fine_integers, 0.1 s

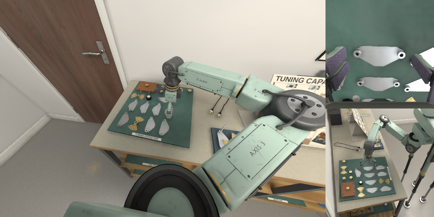R 648 30 39, 0 0 -100, -100 5 0, 108. Base. Camera 234 12 495, 67 10 -74, 15 -99 0
64764,2969,3911,21556,-22775,19,10803,0,0,0

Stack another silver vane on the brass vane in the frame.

64796,2970,2315,21567,-22776,23,10805,-5,-6,0
